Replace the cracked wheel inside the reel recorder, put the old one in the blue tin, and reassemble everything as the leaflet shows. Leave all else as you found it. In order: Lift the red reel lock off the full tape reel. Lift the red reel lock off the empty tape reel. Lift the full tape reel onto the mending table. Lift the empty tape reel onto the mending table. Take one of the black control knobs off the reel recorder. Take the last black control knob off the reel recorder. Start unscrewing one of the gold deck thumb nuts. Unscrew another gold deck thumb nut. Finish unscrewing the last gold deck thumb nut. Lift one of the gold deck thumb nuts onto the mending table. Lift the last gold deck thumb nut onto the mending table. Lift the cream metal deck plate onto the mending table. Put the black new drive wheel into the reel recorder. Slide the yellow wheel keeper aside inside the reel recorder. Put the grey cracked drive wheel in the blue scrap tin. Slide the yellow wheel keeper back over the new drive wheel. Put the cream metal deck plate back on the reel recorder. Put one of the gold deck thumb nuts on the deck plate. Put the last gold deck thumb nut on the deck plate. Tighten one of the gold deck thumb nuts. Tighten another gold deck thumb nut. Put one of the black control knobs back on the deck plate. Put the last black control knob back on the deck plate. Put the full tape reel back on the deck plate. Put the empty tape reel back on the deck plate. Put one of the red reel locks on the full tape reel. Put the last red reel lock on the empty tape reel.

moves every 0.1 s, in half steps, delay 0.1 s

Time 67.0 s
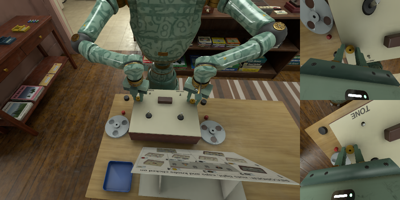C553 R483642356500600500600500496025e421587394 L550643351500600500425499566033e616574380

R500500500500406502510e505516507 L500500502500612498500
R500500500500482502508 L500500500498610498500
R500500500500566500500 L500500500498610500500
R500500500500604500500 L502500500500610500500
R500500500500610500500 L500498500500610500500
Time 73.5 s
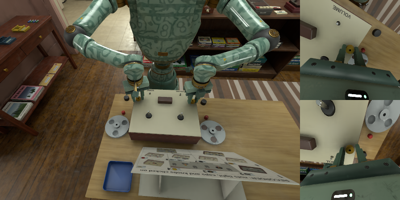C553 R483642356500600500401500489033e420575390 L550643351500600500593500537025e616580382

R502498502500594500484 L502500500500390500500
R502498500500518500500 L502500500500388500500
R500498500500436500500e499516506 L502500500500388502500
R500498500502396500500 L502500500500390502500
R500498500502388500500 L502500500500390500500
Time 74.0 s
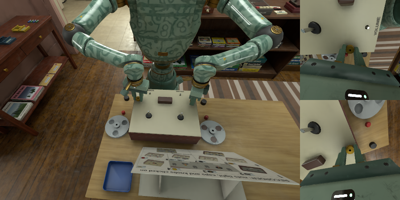C553 R483642356500600500400500505023e420576390 L550643351500600500515500599025e616576381

R500498500500388500500 L502500500502388500500e500494498
R500498500500390502500 L502500500502388500500
R500498500500390502500 L502500500500390500500
R500498500500390502500 L502500500500390500500
R500498500500390502500 L502500502502388502500
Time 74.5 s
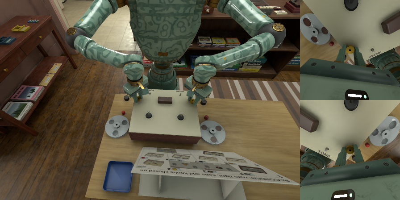C553 R483642356500600500446500416023e420580392 L550643351500600500422500562025e615573380

R500500500500390502500 L502500502500388502500
R500500500500390502500 L502500502502390500500
R500498500500390502500 L500498502502406500510
R500498500500390502500e503520505 L500500502500482500508
R500498500500388502500 L500500502500564500500
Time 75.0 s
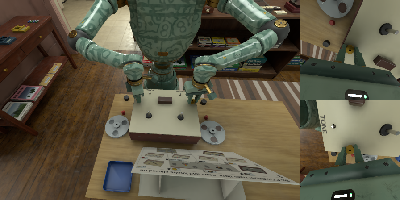C553 R483642356500600500546500411023e420584393 L550643351500600500403500476035e615571379

R500498500500390502500 L502498500500604500500
R500500500500390502500 L500498500500610500500
R500500500500390502500 L500500502500610500500
R500498500500390502500 L500500500500612500500
R500498500500390502500 L502500500498612500500
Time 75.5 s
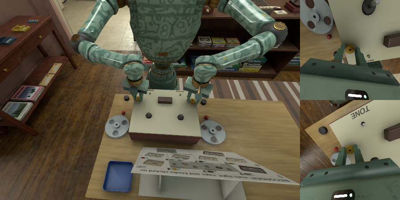C553 R483642356500600500600500495023e421588394 L550643351500600500425499566033e616574380

R500498500500404502510 L500498500498610500500
R500500500500482502500 L500498502498610498500
R500500502500566500500 L500500500498610498500
R500500502500604500500e498492498 L500500500500610500500
R500498500500610500500 L500500502500610500500
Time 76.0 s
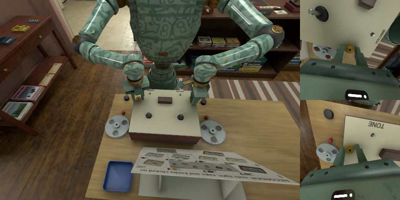C553 R483642356500600500599500511033e421587394 L550643351500600500520500598033e616578381

R500500500500610500500 L500500502498610500500
R500500502498610500500 L500500500498610500500
R500498502498610500500 L500498500498610500500
R500498502500610498500 L502498502498610498500
R500498500500610498500 L500498500498610498500
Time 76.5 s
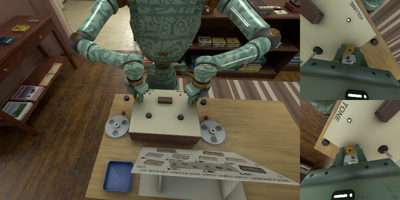C553 R483642356500600500559500420033e420583393 L550643351500600500595500532033e616581382

R500500500500610500500 L500500500500610500500
R500500502500610500500 L500500500500610500500
R502498502500610500500 L502500500498596500484
R500498500500612500500e498492498 L500498502500522500500
R500498500498610498500 L502498500500440500500
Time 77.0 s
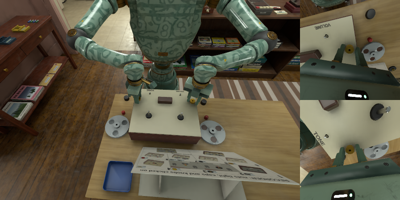C553 R483642356499600500460500408033e420579391 L550643351499600500583501444025e615583383

R500500502498610498500 L502498500500404500500
R500498502500610500500 L502498500500398500500
R502498500500610500500 L502498500500398500500
R502498500500610498500 L502498500500396500500
R500500500500610498500 L502498500500398500500
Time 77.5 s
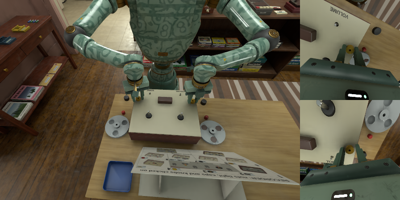C553 R483642356500600500401500489033e420575390 L550643351500600500596500529025e616580382

R500500502500596500484 L502498500502398502500
R502496500500518500500 L502498500502398502500
R500496502500434500500 L502498500500398500500
R500496502500396500500 L502498500500398500500
R500494502500388500500 L502498500500398500500
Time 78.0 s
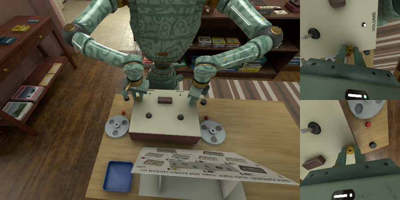C553 R483642356500600500400500505023e420575390 L550643351500600500531500595025e616577381

R500494502500388500500 L502498500500398500500e500494498
R500494502500388502500 L502498500500398500500
R500496502500390502500 L502498500500398500500
R500498500500398502500e503518507 L502496500502398500500
R500498500500436500500 L502496500502398500500
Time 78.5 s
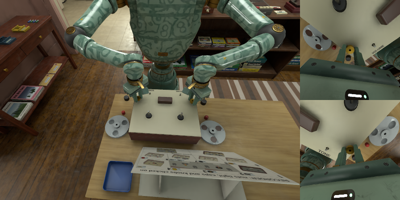C553 R483641356500600500446500416023e420579391 L550643351500600500439500580025e616574380

R500498500500476500500 L502496502500398500500
L500494502500400500500
L500496502500400502500
L500496502502398502500
L500498500502406500500
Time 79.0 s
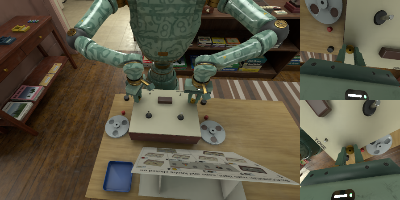C553 R483641356500600500463500407023e420580392 L550642351500600500400500496024e615570379

L500498500500442500500
L500498500500480500500
L500498502500496500500
hold
hold
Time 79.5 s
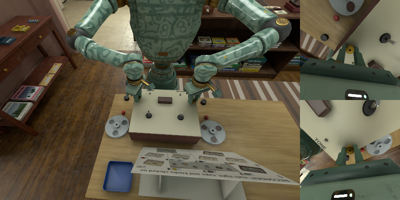C553 R483641356500600500463500407023e420580392 L550642351500600500408500461024e615569379

R500480502500506500500 L500492500
R498462502500514500500 L502484500
R489452504500522500500 L506476503500504500500
R479452507500532500500 L512474504500506500500
R464466508500536500500 L526482502500510500500
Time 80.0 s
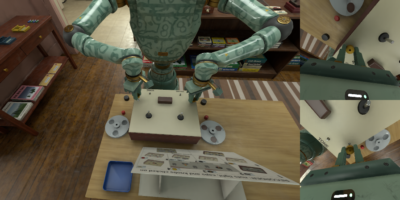C553 R481633356500600499451500413023e416573392 L551638351500600500407500462024e617566379

R452484510502536500500 L542494501500514500500
R445500511502536500500 L552504503500516500500
R447510512500536500500 L558510504500518500500
R451524512500536500500 L558520504500518500500
R458536509500536500500 L552530503500518498500
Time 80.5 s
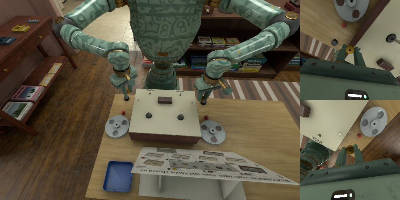C553 R468632358500600500424500435023e406571399 L564638352499600500403499476024e627567387

R468544507500536500500 L542542501500518498500
R475550506500536500500 L533550499500518500500
R481554505500536500500 L522556500498518500500
R489554502500536500500 L512558502498518500500
R494554501498536500500 L506560501500518500500
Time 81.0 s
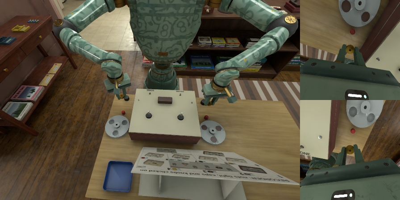C553 R460646360500600500406500465023e404577403 L573652352500600500400500493024e630574391

R498556502498536500500 L502560500500518500500
R500556502500536500500 L500552500498514500500
R500556502500534500500 L500542502498510500500
R500554500498530500500 L500528502
R500550500498524500500 L500518500
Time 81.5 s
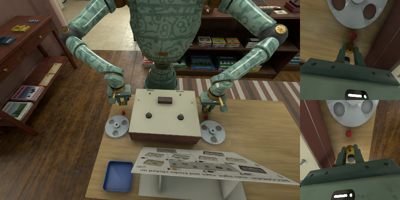C553 R460661360500600501400500498023e407585404 L574666352500600500400500507024e627581391

R500536502498514500500 L500512500
R500520502 L500506500
R500508500 L500502502
R500504500500500500500
hold
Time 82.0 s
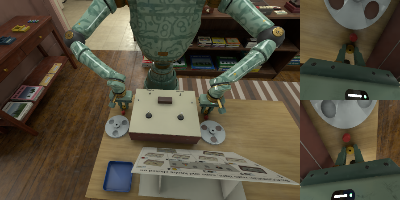C553 R460668360500600500400500507023e408588404 L574668352500600500400500507024e626582391

hold
R500500500 L500500500
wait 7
R500500500500500500517 L500500500500500500516
hold
hold
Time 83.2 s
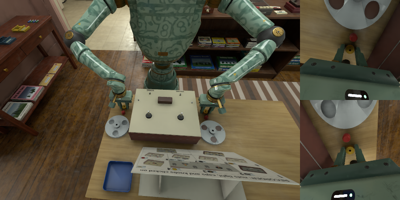C553 R460668360500600500400500507040e408588404 L574668352500600500400500506040e627582391

hold
R500498502 L500494502
R500496500 L500474502500504500500
R500492500 L500454500500510500510
R500484500 L500442500500522500500
R500478502 L500438502500532500500
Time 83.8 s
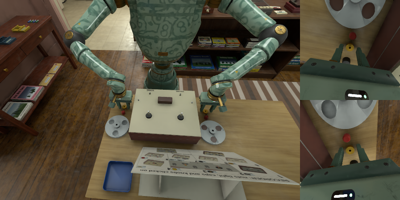C553 R460667360500600500400500507040e408587404 L574662352500600500401500512051e629578391

R500470500 L498436502500536500500
R500466500500500500492 L494436501500538500500
R500462502 L484438501500538500500
R500460502 L473444502500538498500
R500460500 L459452503502538498500
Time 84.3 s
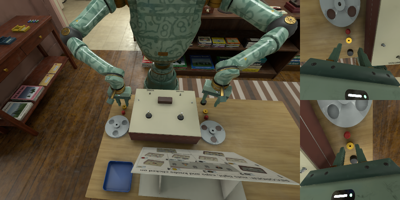C553 R460658360500600499400500507032e405582404 L571645352499600499411500545050e630571390

R500460500 L449460504502538500500
R500460500 L445470503500536500500
R498458500 L441478502500536500500
R500458498 L437484502500538500500
R500460498 L437488502500538500500
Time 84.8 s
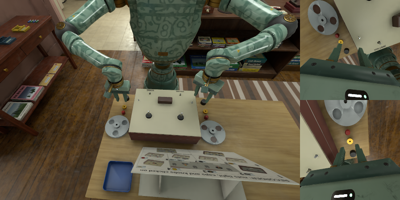C553 R460647360500600499400500507032e403576403 L556636352500600500432500574050e620569382

R498460498 L437492502500536500500
R498458498 L435494501500536500500
R497458495 L435496503500538500500
R497460495 L437498504498538500500
R497464495 L437500502498538500500
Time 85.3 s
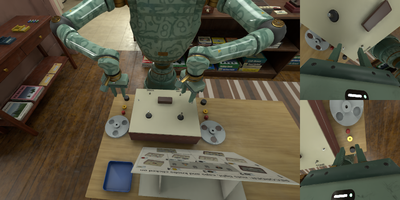C553 R459636359500600500400500507032e402570403 L539634353500600501463499593050e605570375

R497466493 L435500501500538502500
R495474491 L435500503500536502500
R496480489 L437498504500536500500
R497488491 L443498503500532500500
R497494493 L453500502498526500500
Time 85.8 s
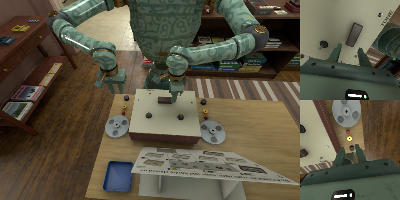C553 R458629356500600500400500507032e402567402 L521634353500600501497499600050e590572371

R499498496 L475500502498516502500
L494498501
hold
R500498502
L500502500
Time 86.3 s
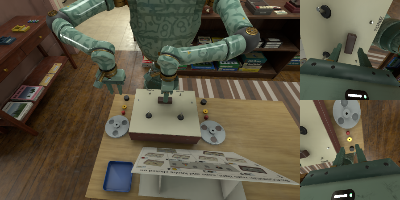C553 R458628355500600500400500507032e402567402 L517634353500600500507500600050e587573371

L500516500
L500528500
L500534500
L500532502
L500522500
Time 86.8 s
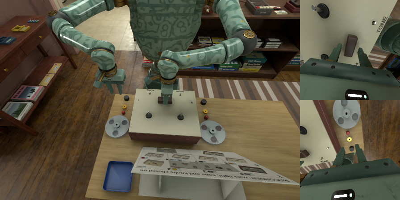C553 R458628355500600500400500507032e402567402 L516641353500600500507500600050e586577372

L500512500
L500504500
hold
L502500502500498500465
hold
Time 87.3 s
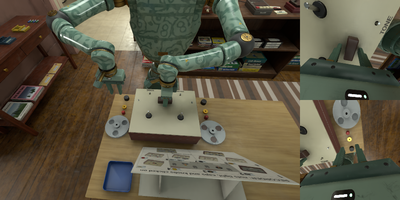C553 R458628355500600500400500507032e402567402 L516643353500600500507500600050e586578372

hold
L500498500
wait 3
L500496500
L500486502
L500472502
L500456500
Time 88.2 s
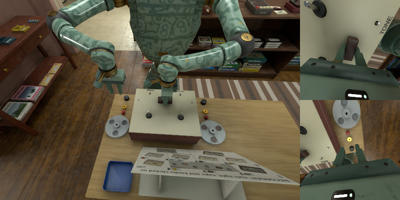C553 R458628355500600500400500507032e402567402 L517642353500600501506499600030e586577372

L502446500
L506442501
L516446501
L549462498
L584482494
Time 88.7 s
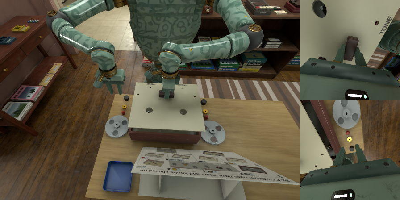C553 R458628355500600500400500507032e402567402 L519629353500600500506500600030e592568371

L605494493
L611496492
L613498492498500498500
L613498492
L615498493
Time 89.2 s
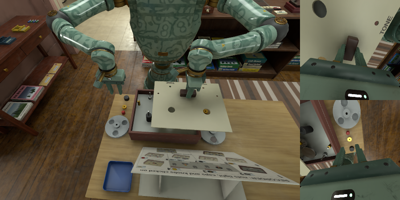C553 R458628355500600500400500507032e402567402 L548628351500600500507500600030e617567380

L615498493
L615498493
L612498494
L612498494
L613500492
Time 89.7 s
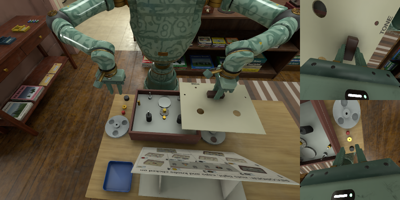C553 R458628355500600500400500507032e402567402 L576628349499600501507499600030e634567392

L611504492
L610508494
L609516494
L607524493
L603536493
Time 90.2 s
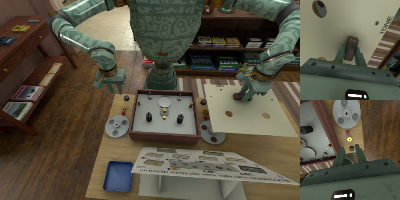C553 R458628355500600500400500507032e402567402 L609632347499600501507499600030e646566409

L598546494
L586562494
L574576496
L553590497
L535596498
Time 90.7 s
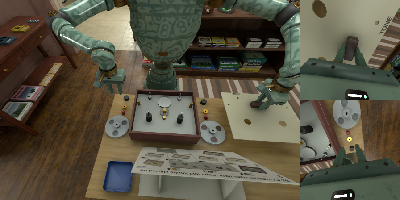C553 R458628355500600500400500507032e402567402 L633649345500600501507499600030e647571412

L516582499
L504560499
L496536499
L496518501
L496506501
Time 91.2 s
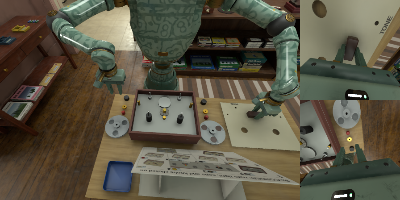C553 R458628355500600500400500507032e402567402 L637667345500600500507500600030e643578409

L498500502500500500500
L498500500
hold
L500496500
hold
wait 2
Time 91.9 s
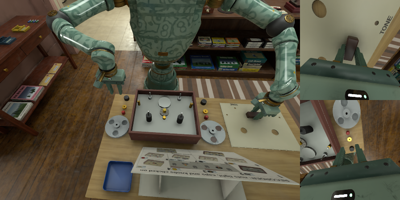C553 R458628355500600500400500507032e402567402 L637667345500600500507500600030e643578409

hold
L500500502500500500520
hold
hold
hold
R508500503 L500492500
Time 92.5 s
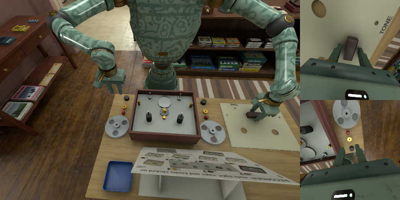C553 R458628355500600500400500507032e402567402 L637667345500600500507500600050e643578409

R527502507500498500500 L500474500
R553504509500494500500 L500458498498496500500
R581506513500490500500 L506452491500484500500
R599508516500488500500 L512456480500472500514
R605510517500486500500 L516472466500466500500
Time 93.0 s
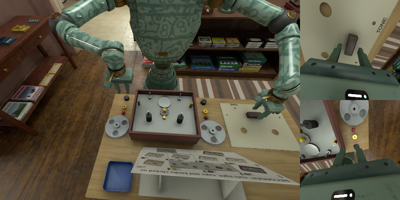C553 R472629358500600500400500501032e412568394 L637658343500600500498500600050e645575409

R605510517500486500500 L519486459502466502500
R605508517500488500500 L519494461502468502500
R607508518500488500500 L515496468500474500500
R607508518498486498500 L509498483498486498500
R606508520498486498500e589518476
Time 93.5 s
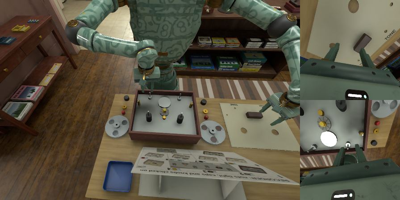C553 R501632362499600500401499489032e434570382 L642655334499600500471499596064e639576402

R604508519500488498500e592518481
R598508518500488500500e587514488 L500500500500500500500
R579506513498490500500
R553504509498492498500
R523502506
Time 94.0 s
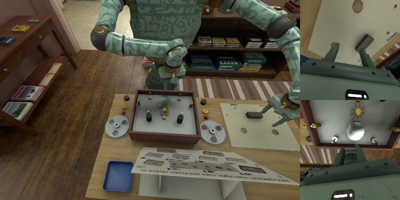C553 R526635367499600500402499478032e456573379 L642656333500600500470500595064e639576402

hold
L500498502
hold
B501501499
B503504493
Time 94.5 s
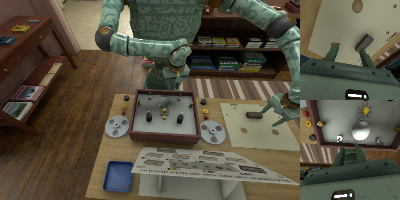C553 R528635367500600500403500477032e456573379 L642655333500600500470500595064e639576402

B508509484
B513514474
B517518466
R500500498 B521521460
B523524457
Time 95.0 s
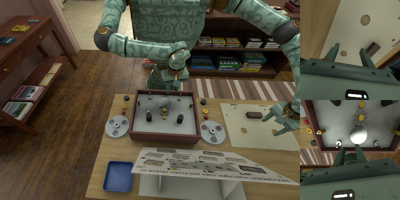C553 R524635360500600500401500486032e453573378 L635655316500600500479500598064e638576380

B523528457
B521528459
B519525461
L512518486 B518521464
B515515470
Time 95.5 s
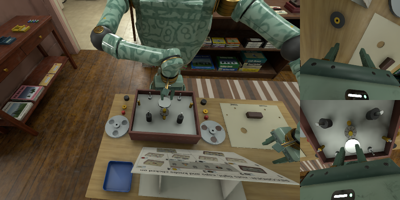C553 R518634348500600499400500502032e457574375 L621654287500600500495500600064e633578349

B511509479
L506508487 B507503489
L506506487
L504506487
L503506484
